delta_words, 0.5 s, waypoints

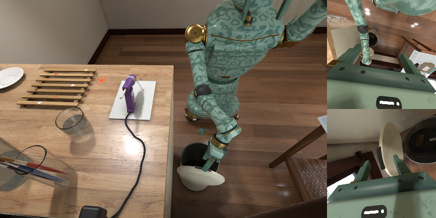R 156 746 265, -37 86 -35, 23 45 86, 65. L 336 264 617, 0 100 0, 100 0 -8, 110. Camera 1381, -4 78 62, 100 5 0

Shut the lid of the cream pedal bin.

R left 3 down 39 near 17 tipnear 1 close 7 L right 0
